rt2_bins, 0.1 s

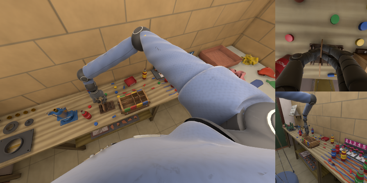R 626 204 891, 0 0 -100, 14 -99 0, 0, tips 0 -11 177, 15 11 178, -15 11 178. Base. Head -15 57. Camera 126 -20 1729, 52 -14 -84, -26 -97 0

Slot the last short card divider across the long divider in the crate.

0 128 128 131 128 128 128 255 128 129 128 128 128 128 128 128 128 128 128 128 128 128
